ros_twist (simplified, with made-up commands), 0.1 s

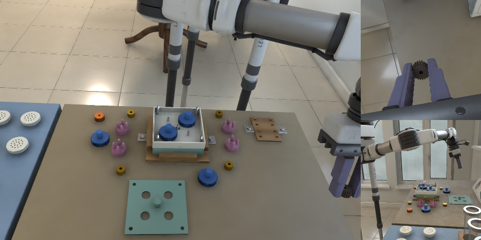R 737 349 116, 29 13 -95, 36 -93 -1, 20. Base. Camera 1074 155 489, -70 -19 -69, -33 94 8

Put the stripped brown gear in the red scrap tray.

twist: {linear: {x: 0.112, y: 0.027, z: -0.039}, angular: {x: 0.00, y: 0.00, z: 0.00}}
gripper: {position: 0.015}
cmd_vel: {linear: {x: 0.000, y: 0.000}, angular: {z: 0.00}}
